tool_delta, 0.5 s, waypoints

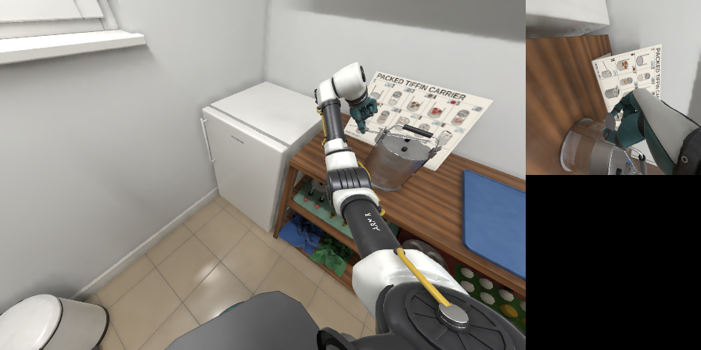R 395 341 575, 51 80 -31, 46 5 89, 15, tips 15 26 125, 15 69 125, 7 44 67, -10 41 60, -21 41 54. Base. Head -25 40. Camera 507, 4 74 68, 100 -6 0

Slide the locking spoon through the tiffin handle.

R491499490496522501485t501507498i501494498m500500500r500500500l500500501 B500500500
